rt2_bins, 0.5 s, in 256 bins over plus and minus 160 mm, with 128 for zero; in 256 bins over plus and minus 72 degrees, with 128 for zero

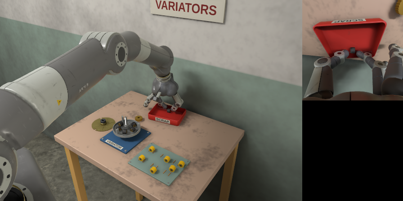R 787 415 40, 27 12 -96, -38 92 1, 22, tips 0 -23 175, 30 109 169, 0 22 178, -30 109 169. Camera 127 -366 665, 50 70 -50, 80 -59 -3

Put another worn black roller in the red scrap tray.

0 102 123 171 126 134 131 241 128 132 127 128 137 121 128 123 127 128 135 122
